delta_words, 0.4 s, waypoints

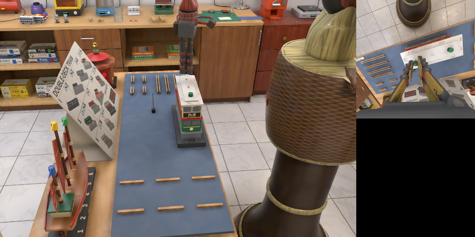R 36 486 1055, 0 100 0, -16 0 -99, 13. Base. Camera 711, 1 56 83, 100 -1 0

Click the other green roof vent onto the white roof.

R left 1 down 18 close 13 B500500500
